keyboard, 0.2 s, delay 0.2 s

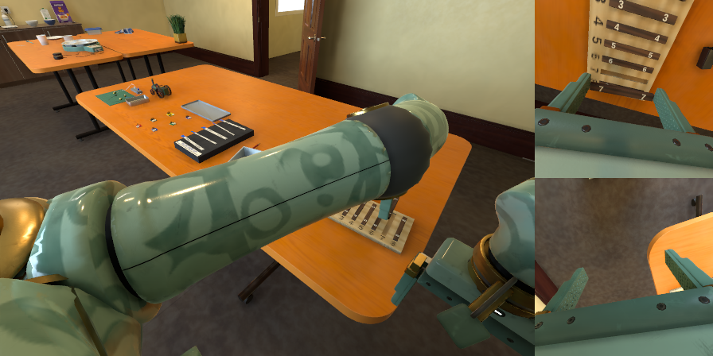R 224 337 111, 1 100 -1, -66 1 75, 110. L 295 407 410, 9 99 -11, 61 3 79, 89. Camera 1224, 0 63 78, 100 0 0

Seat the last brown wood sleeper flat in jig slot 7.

L> d2 f8 s1 x3
